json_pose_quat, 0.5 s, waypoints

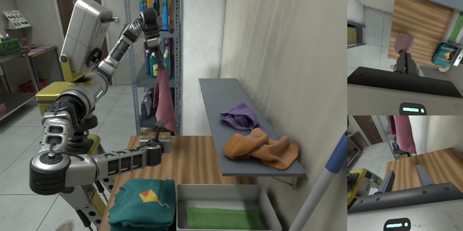R 373 -135 1054, 0 95 -31, 100 0 0, 59. L 370 126 1295, 21 0 -98, 0 -100 0, 4. Base. Camera 462 -931 1559, -3 89 -45, 100 3 -1
{"right": {"position": [0.373, -0.135, 1.054], "rotation": [0.413, -0.573, -0.574, -0.415], "gripper": 0.059}, "left": {"position": [0.370, 0.126, 1.295], "rotation": [0.001, 0.995, 0.000, 0.104], "gripper": 0.004}, "base": [0.000, 0.000, 0.000]}

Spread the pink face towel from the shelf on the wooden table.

{"left": {"rotation": [0.001, 0.995, 0.002, 0.104], "gripper": 0.002}}
